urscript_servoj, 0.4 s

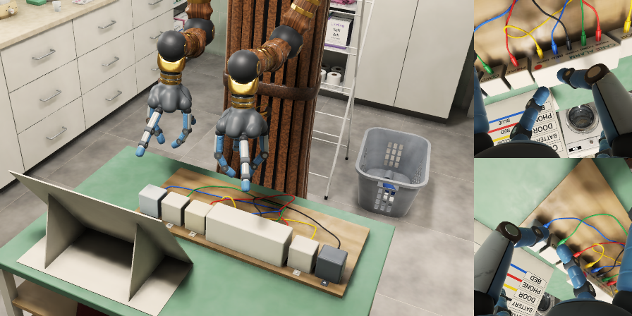R joints 7 -5 -17 115 -3 -102 -72, 520 -169 1043, 13 -1 -99, 16 99 1, 24, tips 0 -22 179, 143 0 160, 0 22 179, -146 0 158. L joints -79 20 73 101 -24 -95 -68, 614 78 1055, 20 7 -98, -35 94 0, 25, tips 0 22 179, 143 0 160, 0 -22 179, -146 0 158. Torso joints 695. Camera 1743 361 1854, -81 -21 -55, -28 96 5
servoj([0.1280, -0.0858, -0.2964, 1.9985, -0.0602, -1.7869, -1.2568]) # right
rq_move(224) # right
set_thumb([0.000, -0.022, 0.179]) # right
set_index([0.143, 0.000, 0.160]) # right
set_middle([0.000, 0.022, 0.179]) # right
set_ring([-0.146, 0.000, 0.158]) # right
servoj([-1.3849, 0.3468, 1.2674, 1.7577, -0.4259, -1.6511, -1.1892]) # left
rq_move(223) # left
set_thumb([0.000, 0.022, 0.179]) # left
set_index([0.143, 0.000, 0.160]) # left
set_middle([0.000, -0.022, 0.179]) # left
set_ring([-0.146, 0.000, 0.158]) # left
set_torso([0.695])

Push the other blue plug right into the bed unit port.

servoj([0.1263, -0.0991, -0.2942, 2.0378, -0.0681, -1.8222, -1.2620]) # right
rq_move(223) # right
set_index([0.147, 0.000, 0.156]) # right
set_ring([-0.146, 0.000, 0.157]) # right
servoj([-1.3848, 0.3454, 1.2681, 1.7574, -0.4245, -1.6504, -1.1893]) # left
set_index([0.146, 0.000, 0.157]) # left
set_ring([-0.146, 0.000, 0.157]) # left
